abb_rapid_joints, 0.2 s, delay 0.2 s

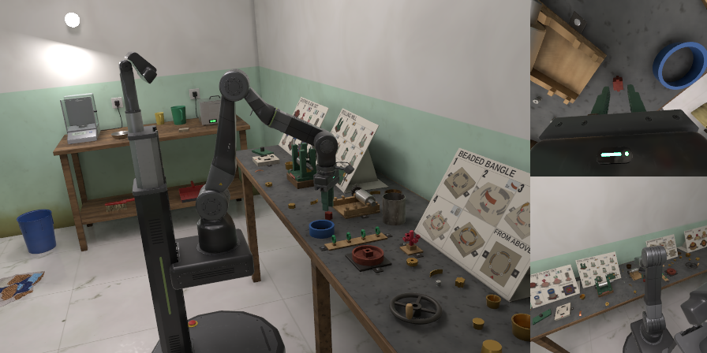R joints 13 23 95 0 62 31, 448 -159 52, -1 0 -100, -69 -72 1, 32. Torso joints 314. Base. Camera -61 -1618 688, 19 93 -32, 97 -22 -8
MoveAbsJ [13.2,22.9,95.5,-0.4,61.9,30.9], vmax, fine, tool0;
g_MoveTo 31.8;
Set_torso [314.2];
Set_base [0.0,0.0,0.0];

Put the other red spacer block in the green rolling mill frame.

MoveAbsJ [13.1,24.7,96.9,-0.4,58.6,31.6], vmax, fine, tool0;
Set_base [0.1,0.1,0.0];
